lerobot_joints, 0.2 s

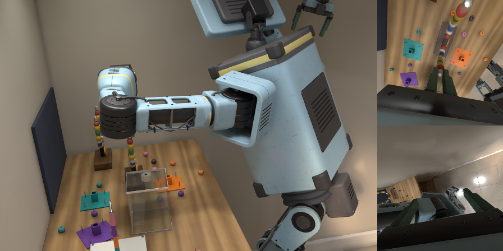R joints 162 -2 26 125 23 110 79, 31 -380 483, 35 0 -94, -77 -57 -28, 110. L joints 122 57 -91 113 -81 95 -166, 444 273 226, 0 0 -100, -68 -73 0, 13. Torso joints 450. Base. Camera -442 1252 765, 51 -78 -37, -85 -52 -6
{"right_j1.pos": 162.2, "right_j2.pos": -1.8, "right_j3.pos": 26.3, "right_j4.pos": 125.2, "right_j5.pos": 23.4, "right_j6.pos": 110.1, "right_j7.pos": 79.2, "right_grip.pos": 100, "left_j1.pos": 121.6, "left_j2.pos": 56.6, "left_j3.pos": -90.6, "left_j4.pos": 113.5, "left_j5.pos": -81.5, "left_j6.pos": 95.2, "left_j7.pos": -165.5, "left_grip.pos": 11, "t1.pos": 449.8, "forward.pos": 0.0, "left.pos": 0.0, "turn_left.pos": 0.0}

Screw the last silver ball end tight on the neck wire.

{"right_j1.pos": 162.2, "right_j2.pos": -1.8, "right_j3.pos": 26.3, "right_j4.pos": 125.2, "right_j5.pos": 23.4, "right_j6.pos": 110.1, "right_j7.pos": 79.2, "right_grip.pos": 100, "left_j1.pos": 121.7, "left_j2.pos": 56.6, "left_j3.pos": -90.6, "left_j4.pos": 113.3, "left_j5.pos": -81.4, "left_j6.pos": 95.3, "left_j7.pos": -165.2, "left_grip.pos": 25, "t1.pos": 449.9, "forward.pos": 0.0, "left.pos": 0.0, "turn_left.pos": 0.0}
